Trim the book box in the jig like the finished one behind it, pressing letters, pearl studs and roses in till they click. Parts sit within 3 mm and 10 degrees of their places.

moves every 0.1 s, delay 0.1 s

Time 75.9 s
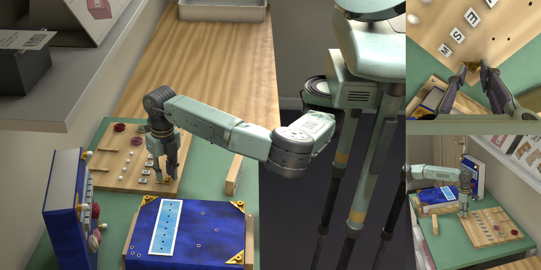C535 R469705488500600500580500560030e544646437

R500503500
R500501500
R500500500500500500470
hold
R500500500
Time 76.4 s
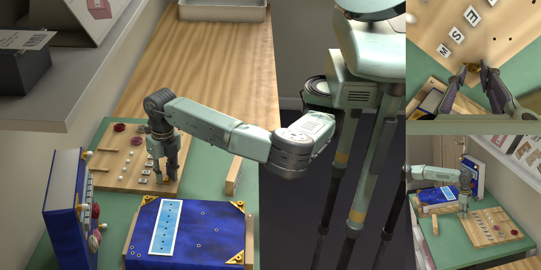C535 R469706487500600500580500560023e544646437

hold
hold
hold
hold
hold
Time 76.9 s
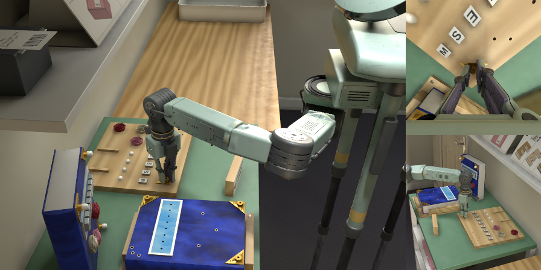C535 R469706487500600500580500560012e544646437

hold
hold
R500489500
R500477499500501500500
R500461495500507500500
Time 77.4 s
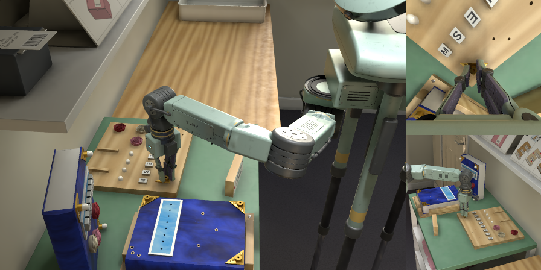C535 R469701487500600500580500560012e544644437

R498453488500514500500
R495455474500521500500
R492464459500527499500
R490478447500531499500
R489489441500534500500
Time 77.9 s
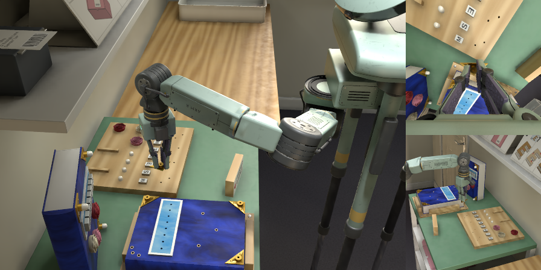C535 R466681471500600501597500523012e547641437

R490497441499534500500
R489500439499535500500
R489501440499535500500
R489502438499535500500
R489503440499533501500
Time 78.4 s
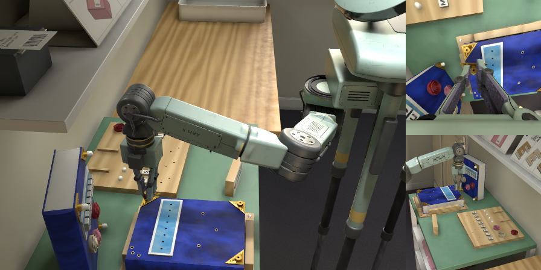C535 R460680440500600501592500461012e546647436

R489504440499532501500
R490508445498527500500
R492512455498521500500
R494515469498514501500
R496516482499508501500
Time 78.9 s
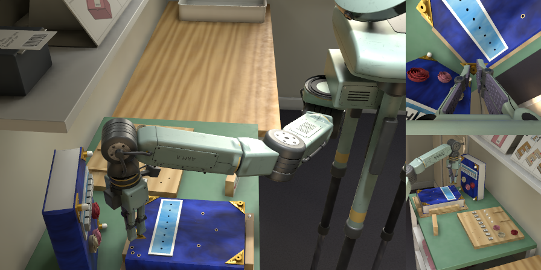C535 R456686414500600501566501425012e539650439

R498512491499504500500
R499508497
R499504500
hold
hold
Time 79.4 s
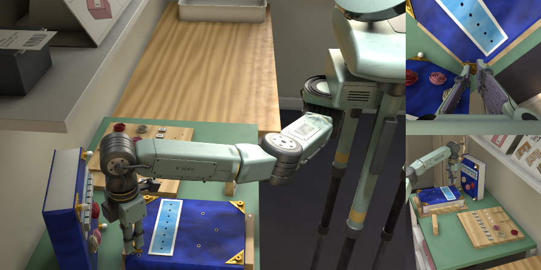C535 R455689412500600500564500423012e538651439

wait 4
R500501500
R500503500500499500500
R500505500
R500506500
R500505500
R500505500
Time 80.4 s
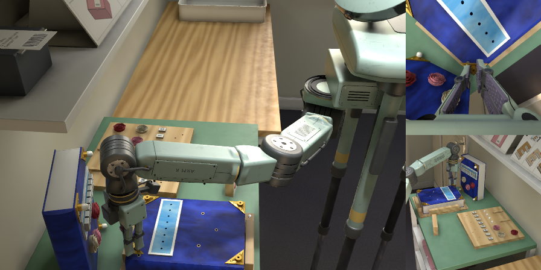C535 R455691412500600500565500424012e539653438

R500505500
R500505500
R500505500
hold
hold
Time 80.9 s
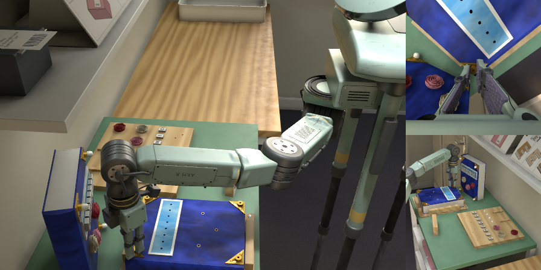C535 R455693412500600500565500424012e539654437

R500501500500500500512
hold
hold
hold
hold
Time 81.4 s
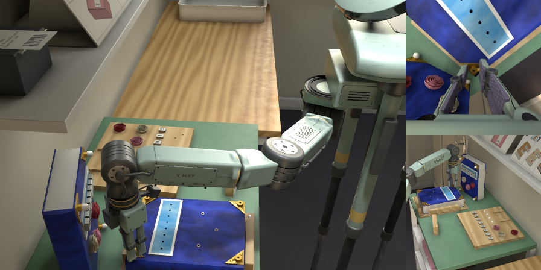C535 R455693412500600500565500424025e539654437

hold
R500489501
R500479505500499500510
R499476523500495500500
R498481543500491500500
R497488557500487500500e508486500
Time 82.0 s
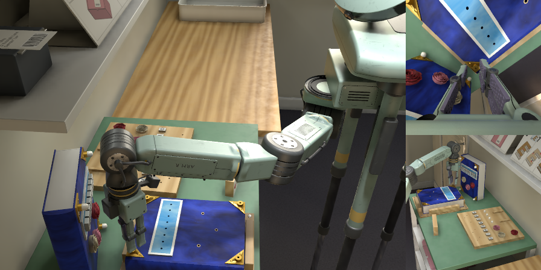C535 R455686419500600500569500427032e540649438

R497495564500484500500e505483502
R497499567500482500500
R497500568501481500500
R497501569501480500500
R497502568501480500500
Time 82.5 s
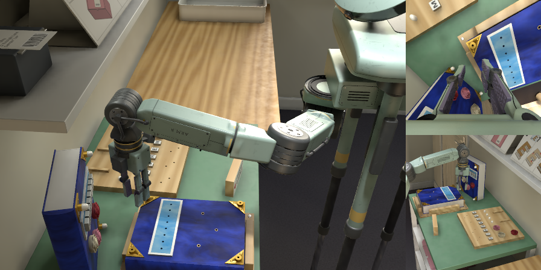C535 R453683456500600499589500455034e540643440

R497508567501481500500
R497516564501482500500
R497526550501485500500
R498533533501489500500
R499531518501493500500
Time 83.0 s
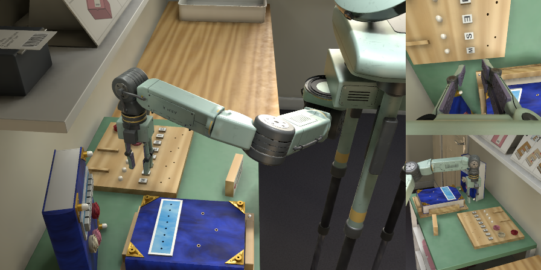C535 R452691484500600499598500481034e532644445

R500523507501496500500
R500514502
R500508500
hold
R500501500
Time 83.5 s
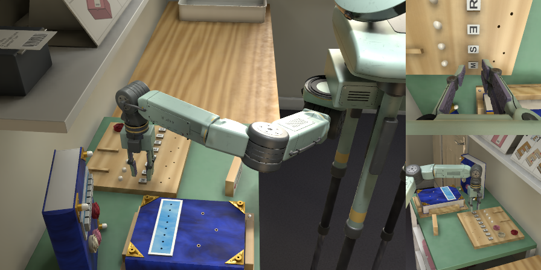C535 R452701487500600500599500486034e531648445

R500501500
hold
hold
hold
hold
R500506500
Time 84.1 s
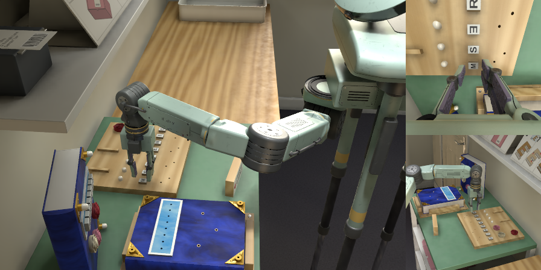C535 R452701487500600500599500486034e531648444

R500512501
R500514501
R500511500
R500506500
R500503500
